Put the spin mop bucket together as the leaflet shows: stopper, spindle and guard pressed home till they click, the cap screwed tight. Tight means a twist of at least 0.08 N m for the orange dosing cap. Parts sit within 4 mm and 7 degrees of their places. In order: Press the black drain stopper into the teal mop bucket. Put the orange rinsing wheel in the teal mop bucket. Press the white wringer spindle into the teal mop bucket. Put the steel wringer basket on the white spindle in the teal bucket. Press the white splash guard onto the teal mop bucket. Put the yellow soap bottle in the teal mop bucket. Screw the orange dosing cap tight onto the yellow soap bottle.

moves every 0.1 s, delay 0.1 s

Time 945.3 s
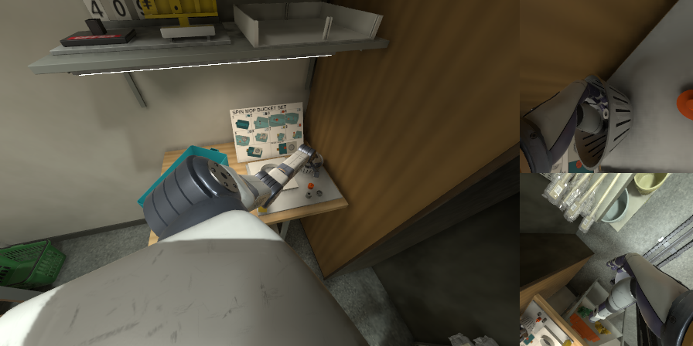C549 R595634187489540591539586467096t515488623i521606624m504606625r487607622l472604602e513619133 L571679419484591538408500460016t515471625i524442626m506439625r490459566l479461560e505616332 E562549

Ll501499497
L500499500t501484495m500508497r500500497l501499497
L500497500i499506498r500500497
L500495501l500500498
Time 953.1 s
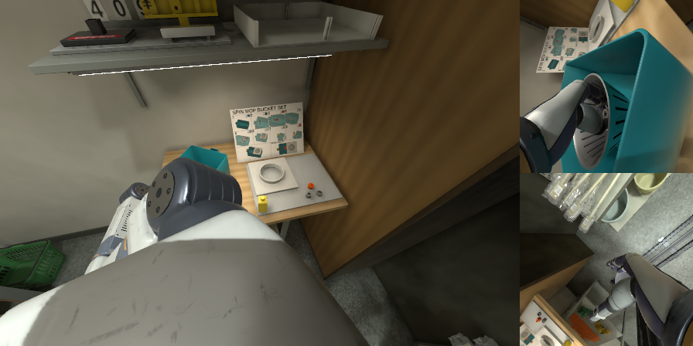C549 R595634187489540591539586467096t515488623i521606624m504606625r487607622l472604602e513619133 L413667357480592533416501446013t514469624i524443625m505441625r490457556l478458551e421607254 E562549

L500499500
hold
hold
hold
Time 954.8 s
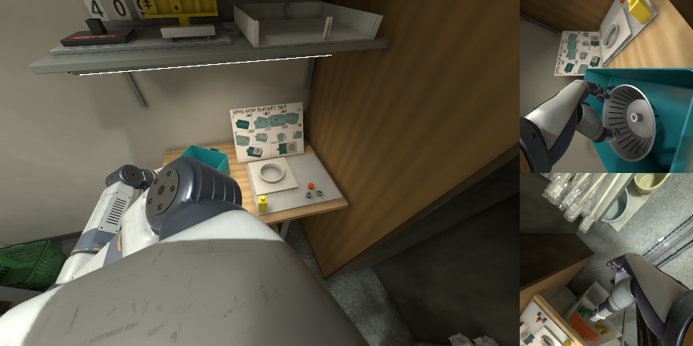C549 R595634187489540591539586467096t515488623i521606624m504606625r487607622l472604602e513619134 L416644360480592534417503444066t515494624i524413625m506413625r490460563l479461558e416600253 E562549

L529483532510483494500r500500502
L533488536511483494500
L537492536511483494500e528537520
L541494535510484494500e537542524
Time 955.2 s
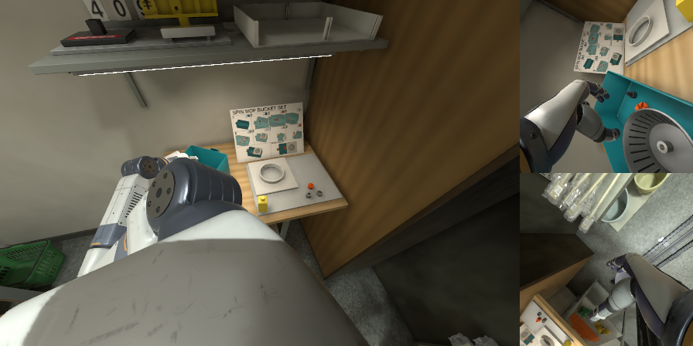C549 R595634187489540591539586467096t515488623i521606624m504606625r487607622l472604602e513619133 L426635372479589540431516429066t515494624i524413625m506413625r490460565l478461559e420607257 E562549

L545494533508485493500e543543528
L548495532506487491500e546539531
L552497529505489490500e552536531
L554499526504490490500e557532528
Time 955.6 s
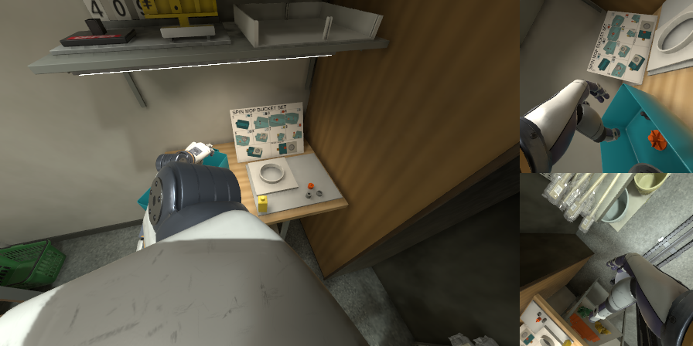C549 R595634187489540591539586467096t515488623i521606624m504606625r487607622l472604602e513619133 L443633385479586546449530420066t515494624i524413625m506413625r490460565l478461560e435623268 E562549

L557501522504490490500e564528524
L557503520504489490500e569523519
L557507515504489489500e565515509
L557510510503489489500e552508501
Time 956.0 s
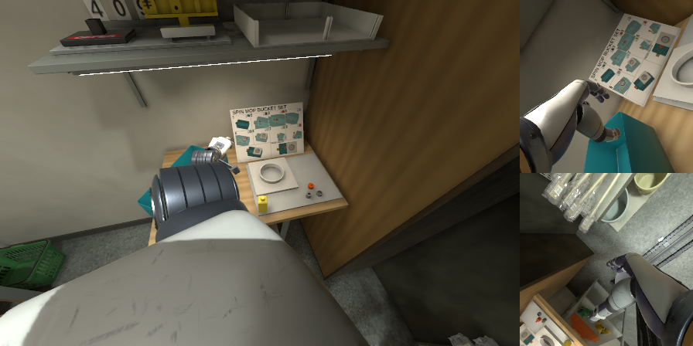C549 R595634187489540591539586467096t515488623i521606624m504606625r487607622l472604602e513619133 L465633395485586548466541415066t515494624i524413625m506413625r490460565l478461560e459634277 E562549

L557515503500488490500e544504497
L556519497496487491500e540502497
L553523490492486492500e536500495
L551527485491486493500e530499493
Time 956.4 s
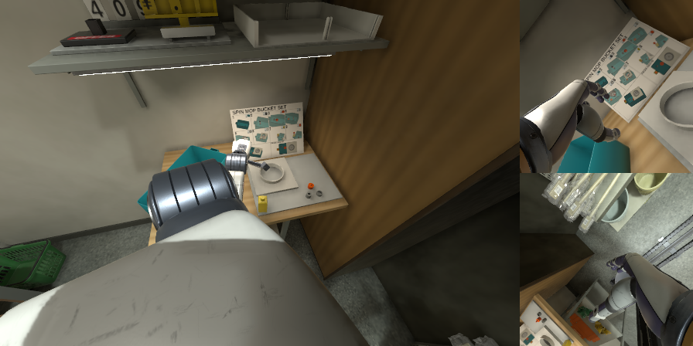C549 R595634187489540591539586467096t515488623i521606624m504606625r487607622l472604602e513619133 L487639397490588546486544412066t515494624i524413625m506413625r490460565l478461560e478637278 E562549

L548529481491486493500e522498492
L545530479491487493500e514498493
L541528479492488493500e506499497
L536527481493489494500e499500502
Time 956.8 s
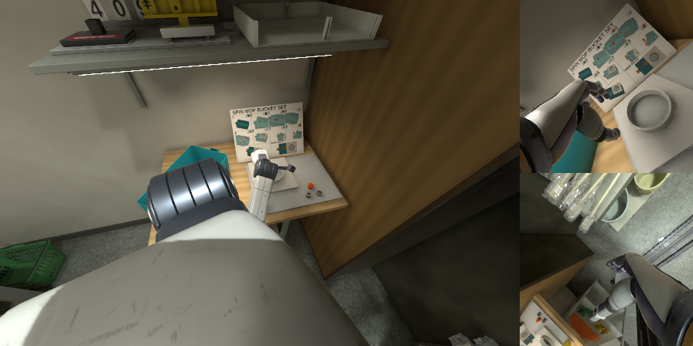C549 R595634187489540591539586467096t515488623i521606624m504606625r487607622l472604602e513619133 L504648391491593535504535407066t515494624i524413625m506413625r490460565l478461560e488636275 E562549

L528527485494491495500e492502506
L520526489495494496500e487502509
L511524494497497498500e482502510
L505519498e481501510
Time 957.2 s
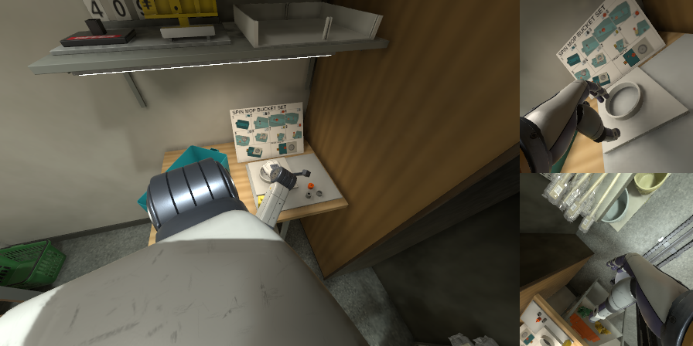C549 R595634187489540591539586467096t515488623i521606624m504606625r487607622l472604602e513619133 L519660383494597524521525405066t515494624i524413625m506413625r490460565l478461560e486636276 E562549

L501512499e486501507
hold
hold
hold
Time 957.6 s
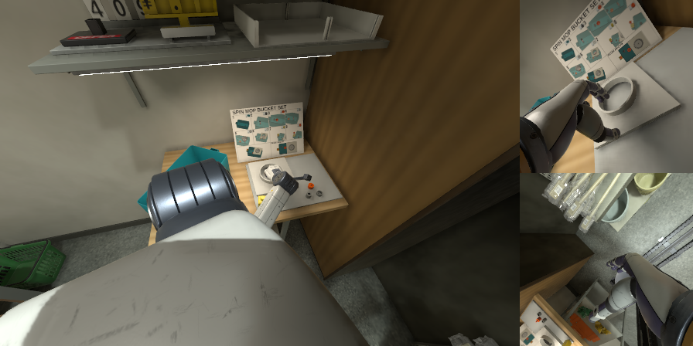C549 R595634187489540591539586467096t515488623i521606624m504606625r487607622l472604602e513619133 L520666382495597523522524405066t515494624i524413625m506413625r490460565l478461560e481637279 E562549

hold
L503509501e495500505
L506519502e490500511
L507527502500499500500e486500514
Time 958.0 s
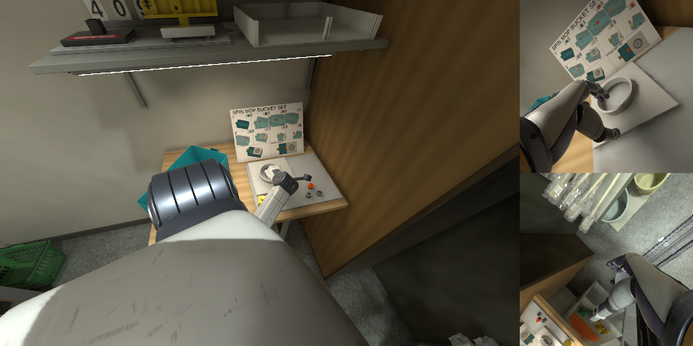C549 R595634187489540591539586467096t515488623i521606624m504606625r487607622l472604602e513619133 L521668382495597523522524405066t515494624i524413625m506413625r490460565l478461560e480637280 E562549

L505526502e486499515
L503522501e488499512
L501516501e491499509
L500509500e495500504
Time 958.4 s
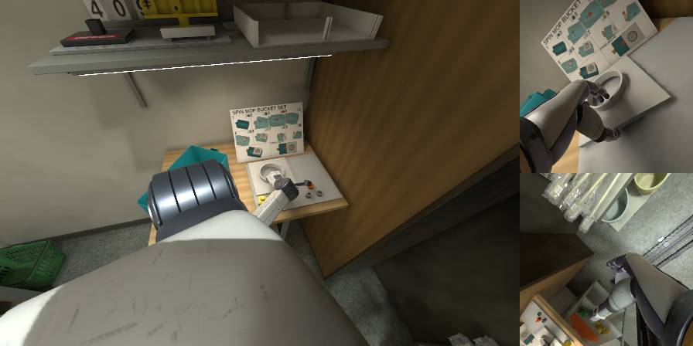C549 R595634187489540591539586467096t515488623i521606624m504606625r487607622l472604602e513619133 L523677383495597524523524406066t515494624i524413625m506413625r490460565l478461560e475637285 E562549

hold
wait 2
Lt500494500i500505500m500505500
hold
Li500505500m500505500
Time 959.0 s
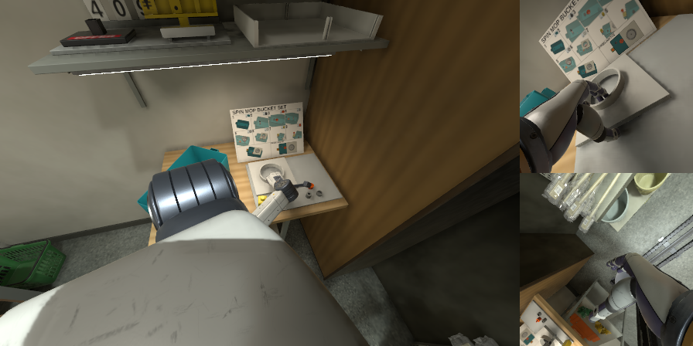C549 R595634187489540591539586467096t515488623i521606624m504606625r487607622l472604602e513619133 L523679383495597523522524406064t515493624i524414625m506414625r490460565l478461560e474637286 E562549

Lt500496500i500505500m500505500
Lt500496500i500505500m500505500
Lt500501500i500505500m500505500
Lt500501500i500505500m500505500
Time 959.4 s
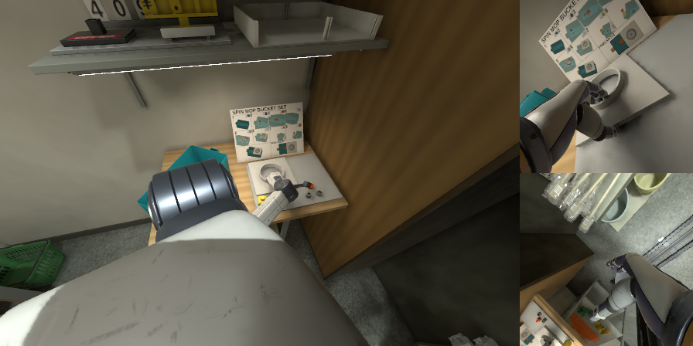C549 R595634187489540591539586467096t515488623i521606624m504606625r487607622l472604602e513619133 L523679383495597523522524406052t515488624i524421626m506421625r490460565l478461560e474637286 E562549

Lt500491499m500504499
Lt502471495i499511498m500510497r500499498l501500498
Lt504455487i498518496m499517494r500500497
Lt504453484i498522494m499520493r500500497l501500497
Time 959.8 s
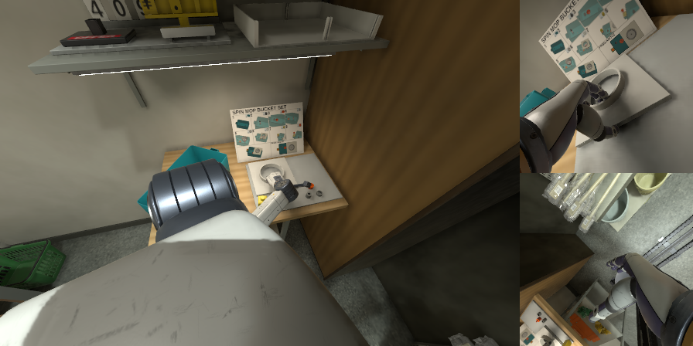C549 R595634187489540591539586467096t515488623i521606624m504606625r487607622l472604602e513619133 L523679383495597523522524406049t515487624i524423626m507423625r490460565l478461559e474637286 E562549

L500499500t504453483i498525494m499524492r500500497e495499505
L500497501i498525493r500500497l501500498e491499508
L500495501r500500497l501500498e490499509
L500489500t505454483l500500498e490498509
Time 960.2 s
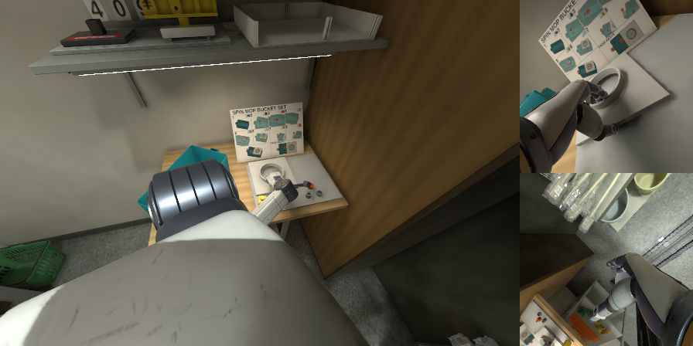C549 R595634187489540591539586467096t515488623i521606624m504606625r487607622l472604602e513619133 L522678383495597523523523405046t515484624i524424625m507423625r490460561l479461556e472636288 E562549

L500481500i498524494r500499497l500500498e487497513
L501470499e483495519
L500461499r500499498l500499498e482494523
L499454497501502500500e484495518
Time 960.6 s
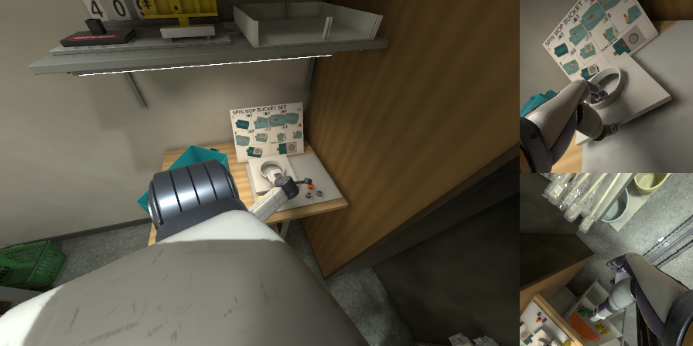C549 R595634187489540591539586467096t515488623i521606624m504606625r487607622l472604602e513619133 L523672383495597523523524405046t514485624i524424625m507424625r490459558l479461554e468635293 E562549

L499452494500506500500e491498506
L499453490500511500500t506453483r500499499l500499499
L499456486500515500500
L498460484501517500500
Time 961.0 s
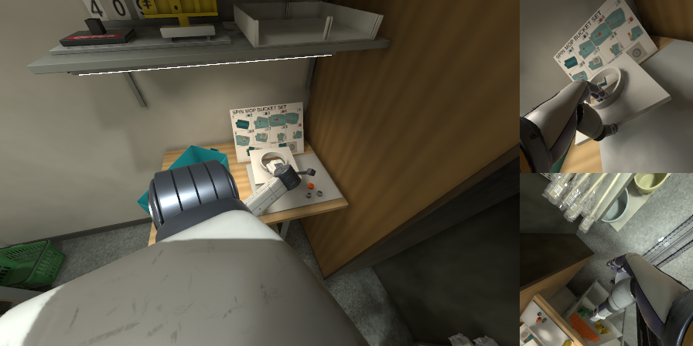C549 R595634187489540591539586467096t515488623i521606624m504606625r487607622l472604602e513619133 L523654380497597523516523404046t514485624i524424625m507424625r490459557l478459552e463634297 E562549

L498464485501518500500r499499499l500499499
L498468486501516500500
L499472488501514500500
L499477489500511500500
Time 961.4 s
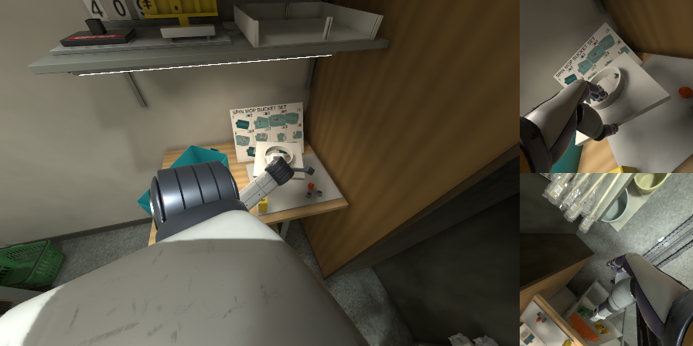C549 R595634187489540591539586467096t515488623i521606624m504606625r487607622l472604602e513619133 L522640375502597524493524403046t515485625i524424625m507424625r490458556l478458551e454631299 E562549

L499481492500509500500e487493508
L499487495500506500500e490495507
L500493497
hold
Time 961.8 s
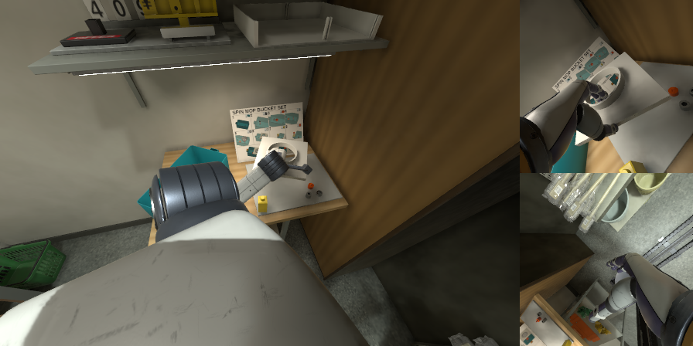C549 R595634187489540591539586467096t515488623i521606624m504606625r487607622l472604602e513619133 L522632371505597523481524405046t515485625i524424625m507424625r490458556l478458551e449629302 E562549

Lt507453482r500499500
hold
B500500501
B501501509
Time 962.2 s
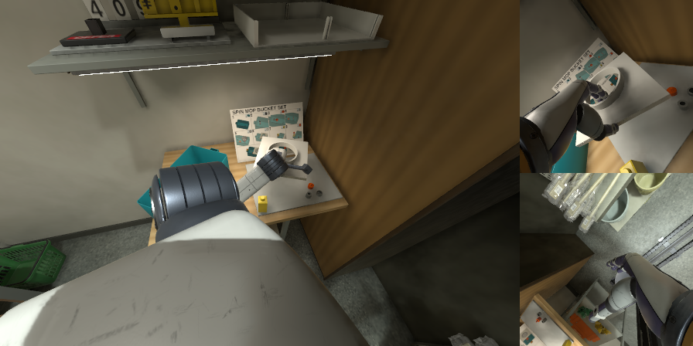C549 R595634187489540591539586467096t515488623i521606624m504606625r487607622l472604602e513619133 L522632371505597523480523405046t517485625i524424625m507424625r490457556l478458551e449629302 E562549

B501503524
L500500501501500500500 B501505541
B502506556
B503508566
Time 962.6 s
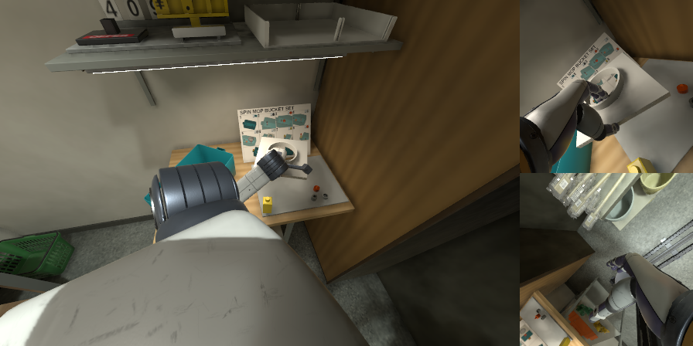C549 R595634187489540591539586467096t515488623i521606624m504606625r487607622l472604602e513619134 L522632371505597523480524405046t517485625i524424625m507424625r490457556l478458551e448629302 E562549

Lt503453483 B503508571
B503508570
B503507566
B504506556
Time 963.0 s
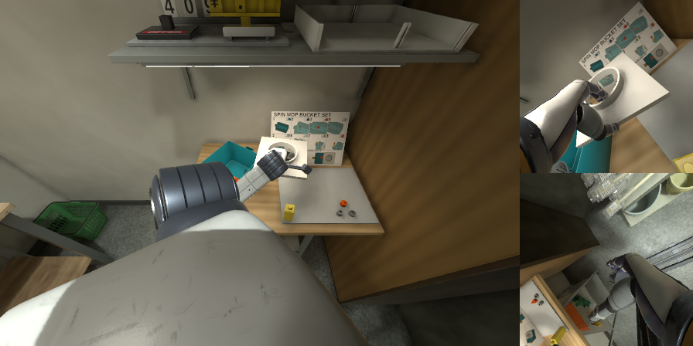C549 R595634187489540591539586467096t515488623i521606624m504606625r487607622l472604602e513619133 L522632371505597523480524405046t517485625i524424626m507424625r490457556l478458551e448629301 E562549

B503504542
B502503526
hold
hold
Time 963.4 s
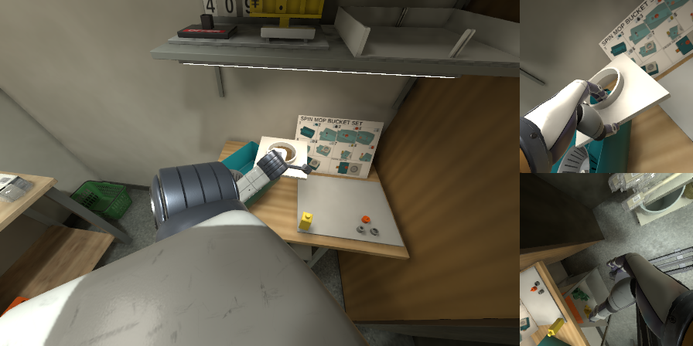C549 R595634187489540591539586467096t515488623i521606624m504606625r487607622l472604602e513619133 L522632371505597523480524405046t517485625i524424626m507424625r490457556l478458551e448629301 E562549

hold
hold
hold
hold
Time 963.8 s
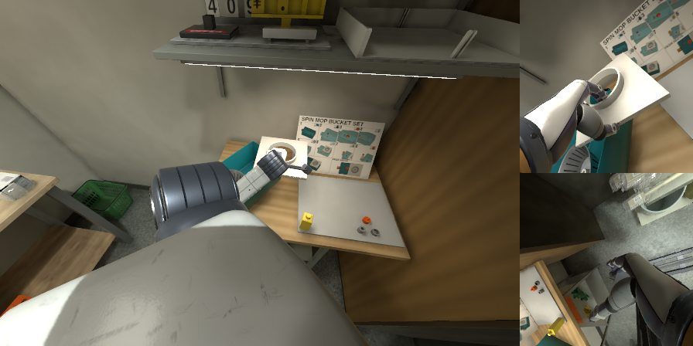C549 R595634187489540591539586467096t515488623i521606624m504606625r487607622l472604602e513619133 L522632371505597523480524405046t517485625i524424626m507424625r490457556l478458551e449629302 E562549

L495499501501504500500
L490499501501508500500
L483499503500513500500
L479500504500516500500t503453482
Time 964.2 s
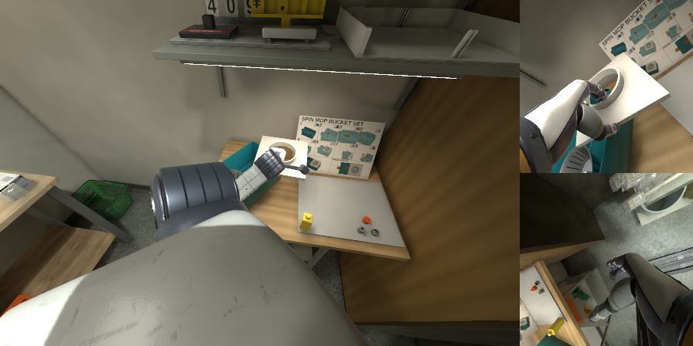C549 R595634187489540591539586467096t515488623i521606624m504606625r487607622l472604602e513619133 L521632371505597523477524406046t516485625i524424626m507424625r490457556l478458551e445627301 E562549

L476500505500519500500
L475500505500521500500
L474499505500522500500
L474499505501521500500
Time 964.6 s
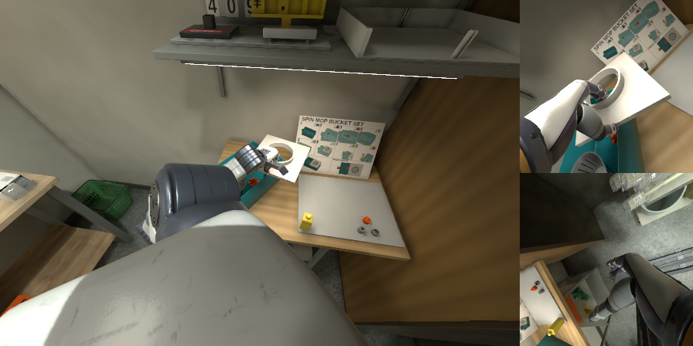C549 R595634187489540591539586467096t515488623i521606624m504606625r487607622l472604602e513619133 L512632373510597520453523414046t515485624i524424625m507424625r490457556l478458551e428617301 E562549

L474499505501521499500
L475499505500521499500e468460501
L475499506500521500500e478470499
L476499506500520500500e489485496
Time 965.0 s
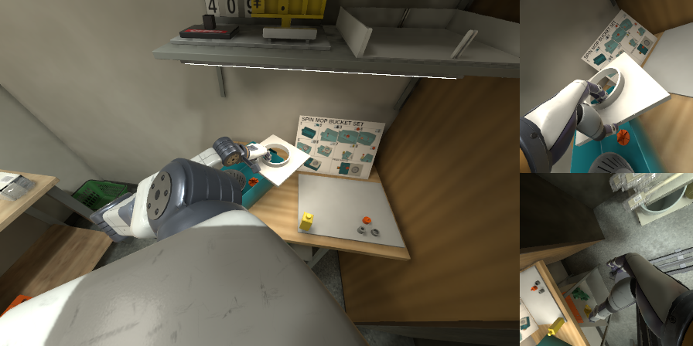C549 R595634187489540591539586467096t515488623i521606624m504606625r487607622l472604602e513619133 L502632375515597517431523432046t515484624i524424626m507424625r490457556l478458551e412600302 E562549

L476500506500520500500e497496496
L477500505500521500500e503506497
L477500504500522499500e507510501
L478500504500522499500e505504506
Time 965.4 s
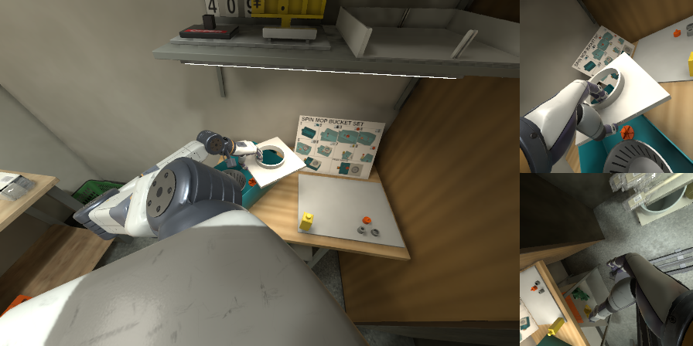C549 R595634187489540591539586467096t515488623i521606624m504606625r487607622l472604602e513619133 L493632377518598512414522453046t515484624i524424626m507424625r490457556l478458551e410597300 E562549

L478500505500521500500e502497512
L478499505500521500500
L478500505500521500500
L478500505500522500500
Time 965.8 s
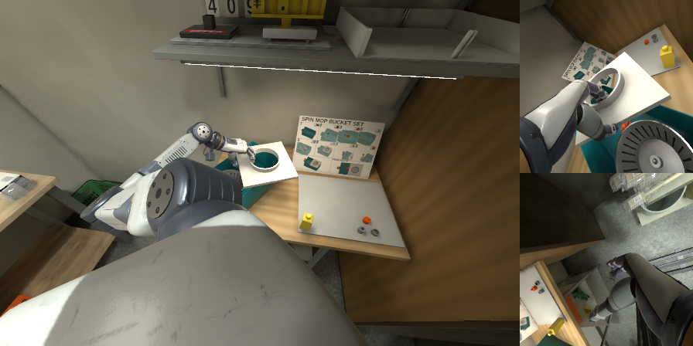C549 R595634187489540591539586467096t515488623i521606624m504606625r487607622l472604602e513619133 L484632379521598506405522479046t515484624i524424626m507424625r490457556l478458551e411597304 E562549

L477501505500522500500
L477501506499521500500
L476501506499521500500
L474501506500521500500
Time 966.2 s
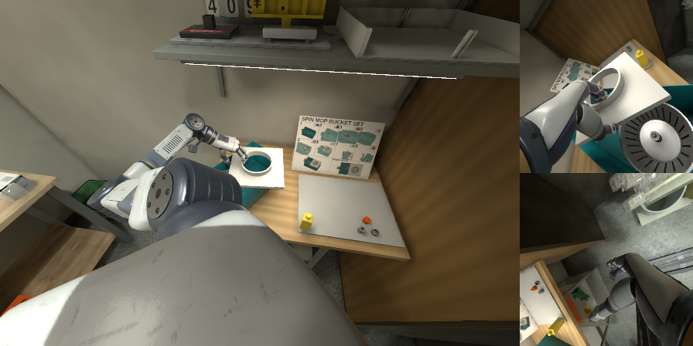C549 R595634187489540591539586467096t515488623i521606624m504606625r487607622l472604602e513619133 L475633381521598499403521508046t515484624i524424626m507424625r490457556l478458551e412594312 E562549

L473502506500521500500
L474503506500521501500
L474503506499521501500
L474503506499521501500t506453482i498523494m498523491e507482526
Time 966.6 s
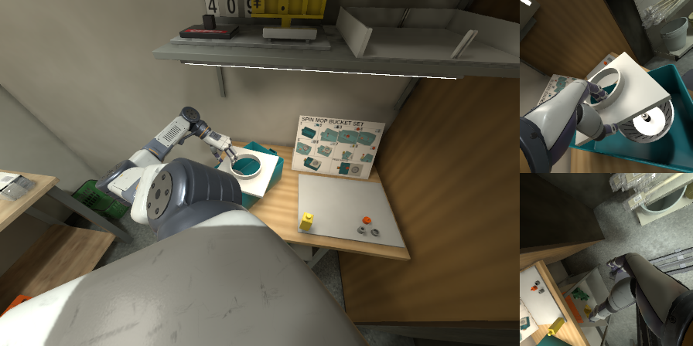C549 R595634187489540591539586467096t515488623i521606624m504606625r487607622l472604602e513619133 L465634383520598493409521535046t515484624i524424625m507424625r490457556l478458551e414590321 E562549

L475502506499520501500e506478526
L478503505500518501500e506480522
L482503504500515500500
L487505502499512500500
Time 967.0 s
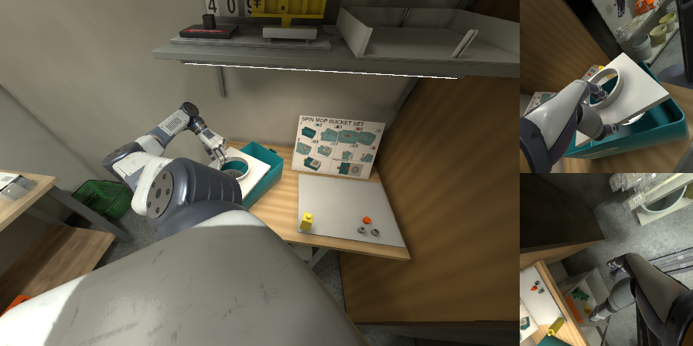C549 R595634187489540591539586467096t515488623i521606624m504606625r487607622l472604602e513619133 L455635385516598488421520558046t516485624i523424625m507424625r490457556l478458551e417583330 E562549

L491509501499508500500
L494512501
L497510501
hold
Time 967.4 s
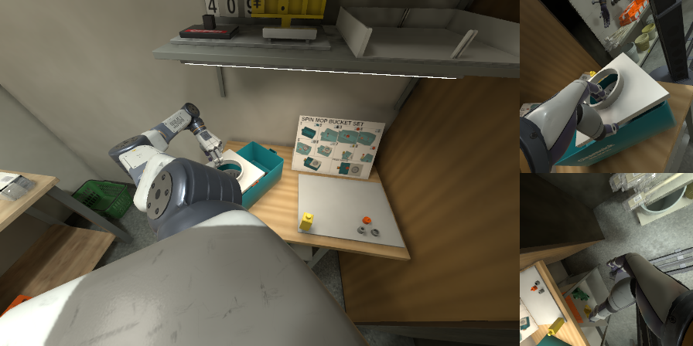C549 R595634187489540591539586467096t515488623i521606624m504606625r487607622l472604602e513619133 L451638386515598486429521567046t516485624i523424625m507424625r490457556l478458551e419581335 E562549

L500500500
L500499499499500500500
hold
hold
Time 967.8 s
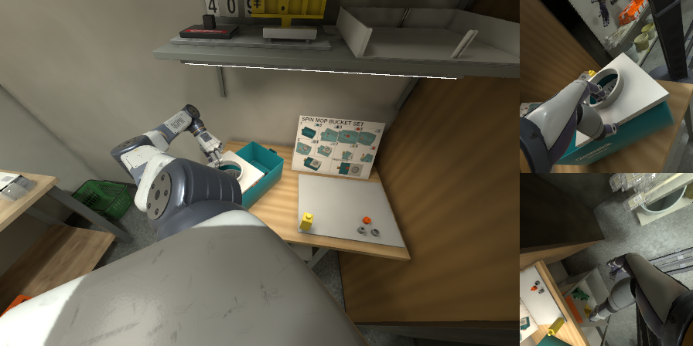C549 R595634187489540591539586467096t515488623i521606624m504606625r487607622l472604602e513619133 L451640386515598486429520567046t516485624i523424625m507424625r490457556l478458551e420582335 E562549

L500500500500500499500
L500501498501500498500
L499503497501500498500
L499504496502500497500
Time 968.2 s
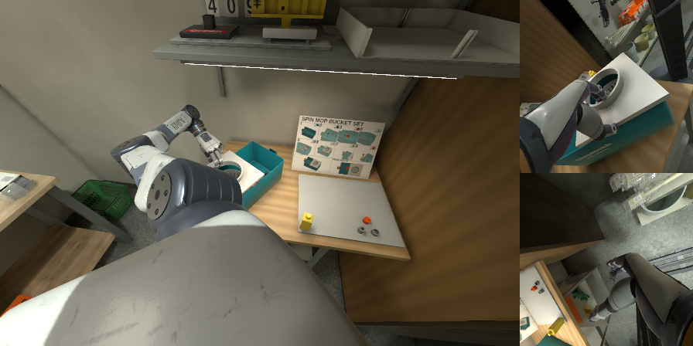C549 R595634187489540591539586467096t515488623i521606624m504606625r487607622l472604602e513619133 L451640386515598486429521567046t516485624i523424625m507424625r490457556l478458551e420582334 E562549

L500504497
L500505498
L501505500
L501506501
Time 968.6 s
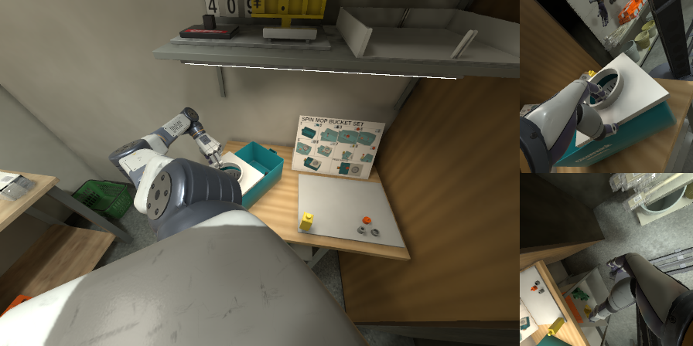C549 R595634187489540591539586467096t515488623i521606624m504606625r487607622l472604602e513619133 L451642385518598488429521568046t516485624i523424625m507424625r490457556l478458551e419584333 E562549

L501505501t504453482i499523494m498523492
L501505501498500501500
L501505501497500502500
L501505502497500502500
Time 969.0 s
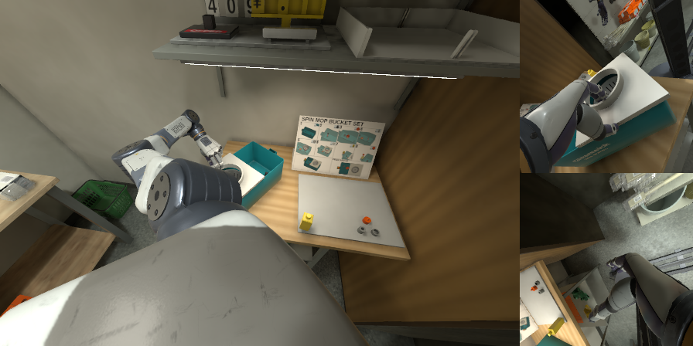C549 R595634187489540591539586467096t515488623i521606624m504606625r487607622l472604602e513619133 L451644385517598488429521568046t516485624i524424625m505424625r490457556l478458551e420584334 E562549

L501505501497500502500
L501505500
L501505500
hold
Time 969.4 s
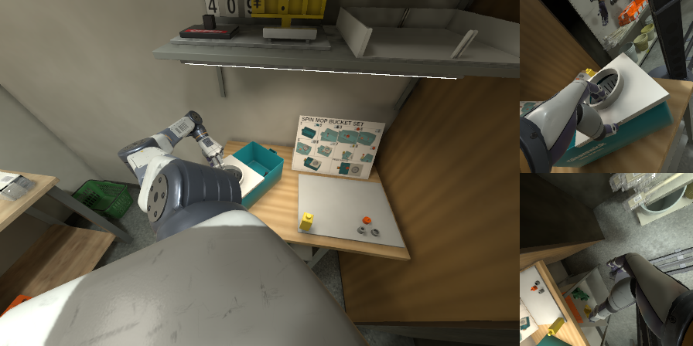C549 R595634187489540591539586467096t515488623i521606624m504606625r487607622l472604602e513619133 L451646385514598484429521567046t516485624i524424625m505424625r490457556l478458551e422584336 E562549

L500499500
hold
hold
L501500500t503453482
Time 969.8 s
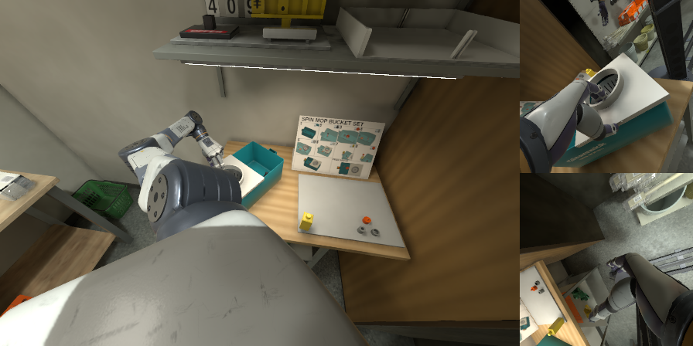C549 R595634187489540591539586467096t515488623i521606624m504606625r487607622l472604602e513619133 L451646386514598484429521567046t516485624i524424625m505424625r490457556l478458551e422584336 E562549

hold
hold
L501504500
L501507500
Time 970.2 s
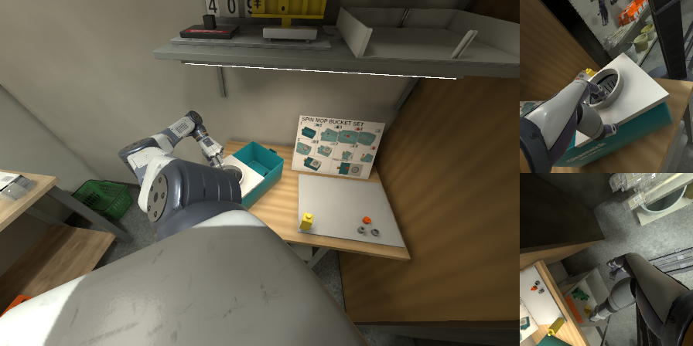C549 R596634187489540591539586467096t515488623i521606624m504606625r487607622l472604602e513619133 L451646386514598484429521567046t515485624i524424625m505424625r490457556l478458551e422584336 E562549

L501510500
L501512500
L501513501t505453482i498524493m500522492
L501514501
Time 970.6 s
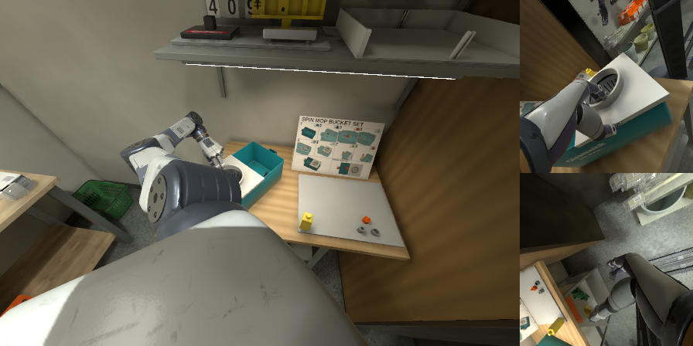C549 R596634187489540591539586467096t515488623i521606624m504606625r487607622l472604602e513619134 L451647386515598484429521567046t515486624i524425625m505424625r490457556l478458551e423585338 E562549

hold
hold
L500509500
L500505500
